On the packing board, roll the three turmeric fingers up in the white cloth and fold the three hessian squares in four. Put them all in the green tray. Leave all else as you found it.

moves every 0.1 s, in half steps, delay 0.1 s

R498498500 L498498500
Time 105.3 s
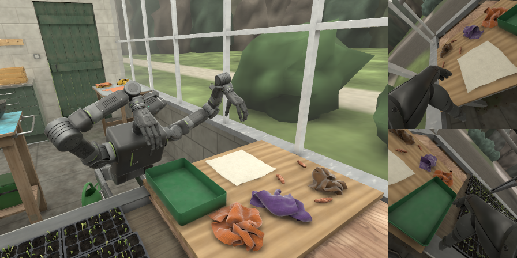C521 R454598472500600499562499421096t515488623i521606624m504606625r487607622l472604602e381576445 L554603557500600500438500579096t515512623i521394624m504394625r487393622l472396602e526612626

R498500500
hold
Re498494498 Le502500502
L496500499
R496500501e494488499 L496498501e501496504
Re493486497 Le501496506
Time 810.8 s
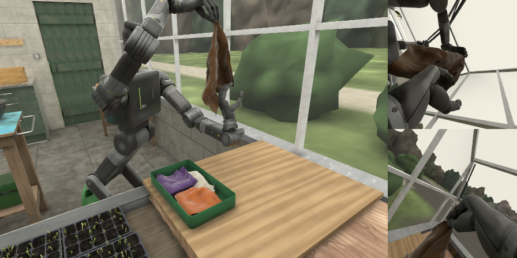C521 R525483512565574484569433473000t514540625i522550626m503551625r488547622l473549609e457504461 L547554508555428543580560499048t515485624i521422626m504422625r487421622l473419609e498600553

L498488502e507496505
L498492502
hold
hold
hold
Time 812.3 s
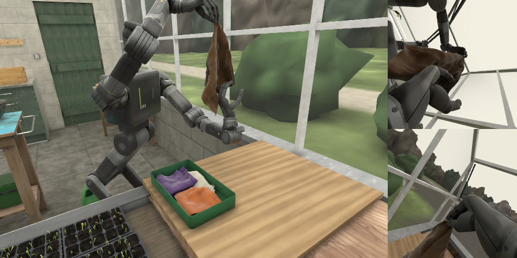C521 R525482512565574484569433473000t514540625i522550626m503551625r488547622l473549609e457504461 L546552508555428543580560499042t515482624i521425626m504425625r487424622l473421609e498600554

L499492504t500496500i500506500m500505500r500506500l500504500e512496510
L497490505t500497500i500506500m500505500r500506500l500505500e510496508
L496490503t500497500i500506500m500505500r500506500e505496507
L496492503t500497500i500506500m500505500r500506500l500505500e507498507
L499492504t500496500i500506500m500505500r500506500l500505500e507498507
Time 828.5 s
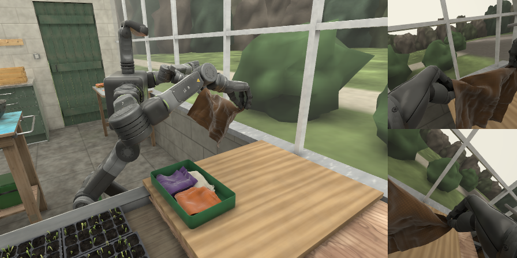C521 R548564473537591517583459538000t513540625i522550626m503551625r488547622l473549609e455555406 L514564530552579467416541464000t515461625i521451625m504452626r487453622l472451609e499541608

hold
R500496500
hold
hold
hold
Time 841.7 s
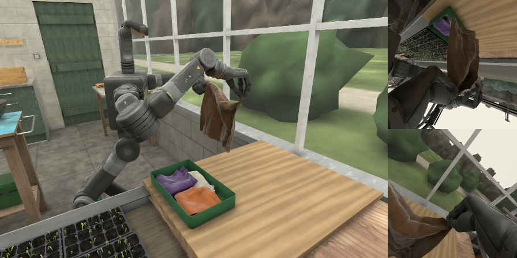C521 R547552475537591517583459538000t513540625i522550626m503551625r488547622l473549609e460554408 L519553523549479416550428547000t512461625i521453624m504451627r487453622l472451609e484560646

L501500506514506477500
R498500502 L501500504516504477500
R498500502 L499500504516504477500
R498502500 L497502505516506479500
L499502504516508479500
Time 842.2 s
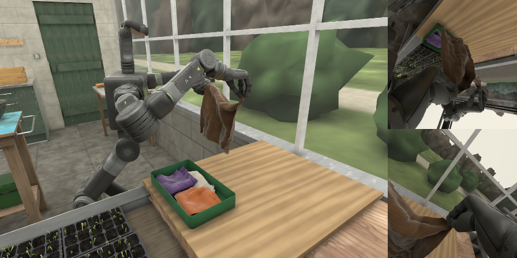C521 R547553475537591517583459538000t513540625i522550626m503551625r488547622l473549609e459554408 L519554524540482410535412533000t512461625i521453624m504451627r487453622l472451609e484557645

R498500502 L498500502516508479500
R498500502 L498500502516506479500
R496502503 L499500504516506479500
R496502503 L497500505516506479500
R498502502 L497500505516506479500
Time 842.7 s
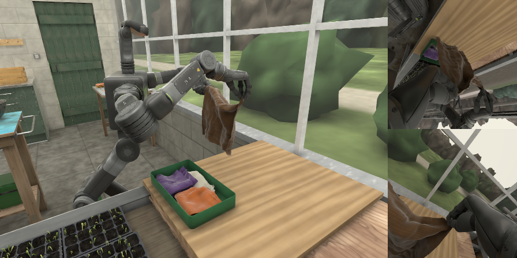C521 R547554475537591517583459538000t513540625i522550626m503551625r488547622l473549609e459554408 L519555524531489406517403517000t512461625i521453624m504451627r487453622l472451609e485552644

L499500504518506478500
R498500502 L499498504519508480500
R498500502 L499500504519508480500
R498502502 L498500502517506480500
R498502502 L498500502518506478500
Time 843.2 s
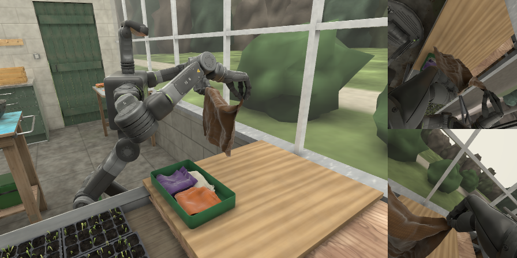C521 R547555475537591517583459538000t513540625i522550626m503551625r488547622l473549609e459554407 L519556524524500403499400500000t512461625i521454624m504451627r487453622l472451609e486547643

R498502500 L497498505519508480500
L497500505519508480500
R496500503 L499500504519506480500
R498502502 L498500502519506482500
R498502502 L496500503519508482500
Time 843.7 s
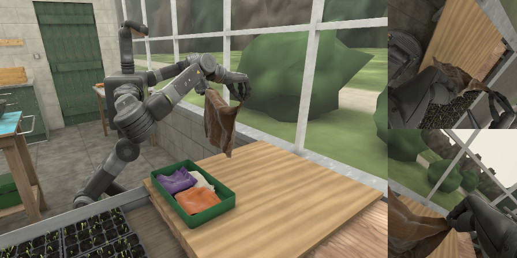C521 R547556475537591517583459538000t513540625i522550626m503551625r488547622l473549609e458554407 L518557525518514403480404483000t512461625i521454624m504451627r487453622l472451609e486541640

R498502502 L496500503519508480500
R498502502 L499498504520506480500
R498502500 L497500505521506482500
R498502500 L496500503521506482500
R498502502 L496500501519508482500
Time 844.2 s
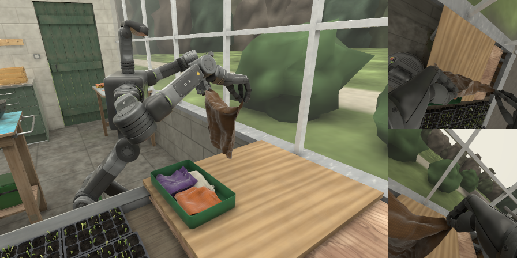C521 R547557475537591517583459538000t513540625i522550626m503551625r488547622l473549609e457555407 L518558525516529406462414467000t512461625i521454624m504451627r487453622l472451609e487534637

R498502502 L496500503519508484500
R498502502 L496500503521506484500
R498502502 L496498503521506482500
R498502502 L496498503521508482500
R498502502 L496502503521508484500e496468480
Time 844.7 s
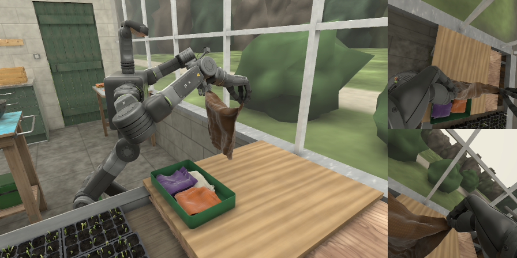C521 R547559475537591517583459538000t513540625i522550626m503551625r488547622l473549609e457555407 L517559525515545412446429454000t512461625i521454624m504451627r487453622l472451609e487528633

R498502502 L496500503521506484500
R498502502 L496500503523506483500
R498502502 L496500501521506484500
R498502502 L496500503521506484500
R498502502 L496500503521506484500
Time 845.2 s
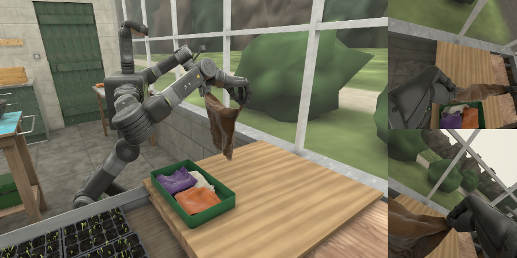C521 R547560475537591517583459538000t513540625i522550626m503551625r488547622l473549609e457555407 L517560526518560422433449445000t512461625i521454624m504451627r487453622l472451609e486520627

R498502502 L496500503521506484500
R498504502 L496502501524506485500
L496502501524506485500
R498502500 L496500501524506485500
R498502502 L494502503522506486500
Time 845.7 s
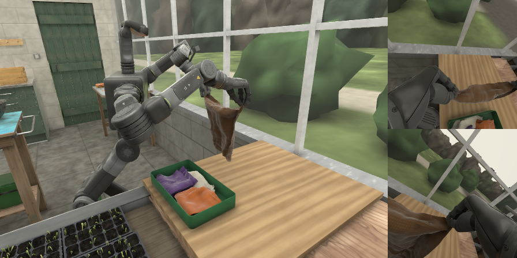C521 R547561475537591517583459538000t513540625i522550626m503551625r488547622l473549609e456555407 L517561526523573435424472441000t512461625i521454624m504451627r487453622l472451609e485514620

R498504502 L494502501522506486500
R498504502 L494502501524506485500
R498502502 L496502501524506485500
R498502500 L496502503524506485500
R500504500 L494502503524506485500
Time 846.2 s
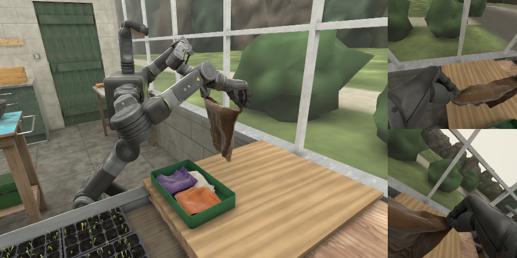C521 R547563475537591517583459538000t513540625i522550626m503551625r488547622l473549609e456556406 L516563527531582451419496442000t512461625i521454624m504451627r487453622l472451609e484508612

R500504500 L494504503524506485500
R500504500 L494504503524506485500
R500504500 L494506503524506487500
R500504500 L494504503524504487500
R502504500498500500500 L494504503524504485500
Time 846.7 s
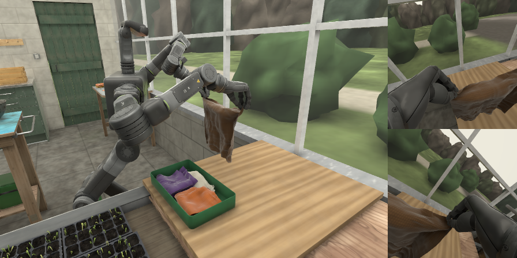C521 R547564474537591517583459538000t513540625i522550626m503551625r488547622l473549609e455556406 L515565528539586469417519448000t512461625i521454624m504451627r487453622l472451609e482504604

R502504500 L494506503524506485500
R500506500 L494506501524506487500
R500504500 L494504503522504488500
R500502500 L494502503517502491500
R500500500 L496502503511502494500e502502481
